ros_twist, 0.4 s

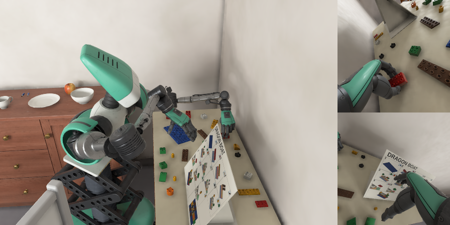R 429 41 963, 0 0 -100, 100 0 0, 96, tips 15 -12 123, 21 106 124, 4 106 125, -13 107 122, -28 104 102. L 566 424 743, -1 0 -100, -38 92 0, 29, tips 15 -24 125, 24 -68 125, 6 -68 125, -9 -40 66, -21 -39 60. Base. Camera 745 -989 1700, -30 81 -50, 94 33 -2

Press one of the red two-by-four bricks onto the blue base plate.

right_twist: {linear: {x: 0.000, y: 0.000, z: 0.000}, angular: {x: 0.00, y: 0.00, z: 0.00}}
right_gripper: {position: 0.096}
right_thumb: {thumb_x: 0.000, thumb_y: 0.000, thumb_z: 0.000}
right_index: {index_x: 0.000, index_y: 0.000, index_z: 0.000}
right_middle: {middle_x: 0.000, middle_y: 0.000, middle_z: 0.000}
right_ring: {ring_x: 0.000, ring_y: 0.000, ring_z: 0.000}
right_little: {little_x: 0.000, little_y: 0.000, little_z: 0.000}
left_twist: {linear: {x: 0.001, y: 0.001, z: 0.057}, angular: {x: 0.00, y: 0.00, z: 0.00}}
left_gripper: {position: 0.010}
left_thumb: {thumb_x: 0.009, thumb_y: -0.085, thumb_z: -0.039}
left_index: {index_x: -0.008, index_y: 0.049, index_z: -0.018}
left_middle: {middle_x: -0.002, middle_y: 0.043, middle_z: -0.018}
left_ring: {ring_x: -0.001, ring_y: 0.000, ring_z: -0.012}
left_little: {little_x: -0.001, little_y: 0.000, little_z: -0.011}
cmd_vel: {linear: {x: 0.000, y: 0.000}, angular: {z: 0.000}}
